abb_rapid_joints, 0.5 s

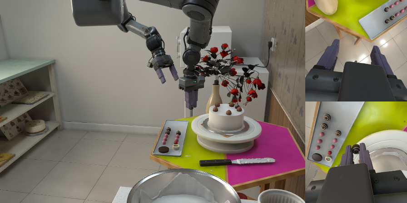R joints 78 30 -116 108 -62 -19 51, 363 -136 132, 0 0 -100, 91 43 1, 17. L joints 6 60 -52 132 -30 -35 49, 299 110 183, 32 -53 -78, -85 -52 0, 70. Torso joints 643. Base. Camera 150 -1261 553, 4 94 -33, 100 -5 -3
T_ROB_R: MoveAbsJ [78.4,29.6,-116.1,108.1,-61.9,-19.3,50.8], vmax, fine, tool0;
T_ROB_R: g_MoveTo 17.2;
T_ROB_L: MoveAbsJ [6.0,59.9,-52.0,132.2,-29.9,-35.1,49.3], vmax, fine, tool0;
T_ROB_L: g_MoveTo 70.4;
Set_torso [642.7];
Set_base [0.0,0.0,0.0];

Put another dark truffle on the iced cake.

T_ROB_R: MoveAbsJ [85.6,29.5,-117.9,106.4,-62.1,-11.8,27.6], vmax, fine, tool0;
T_ROB_R: g_MoveTo 14.3;
T_ROB_L: MoveAbsJ [6.0,59.9,-52.1,132.1,-29.9,-35.1,49.3], vmax, fine, tool0;
Set_base [-0.2,0.0,0.0];
